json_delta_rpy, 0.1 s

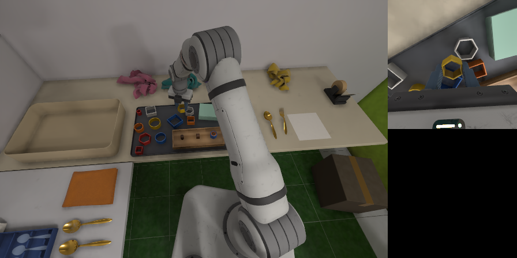R 573 332 870, 1 0 -100, -12 -99 0, 38. Camera -7 162 1559, 55 10 -83, 18 -98 0

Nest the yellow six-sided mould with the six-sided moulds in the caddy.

{"arm": {"position": {"x": -11.5, "y": -18.6, "z": 3.7}, "rotation": {"roll": -0.4, "pitch": -0.2, "yaw": 1.8}, "grip": 0.25}}
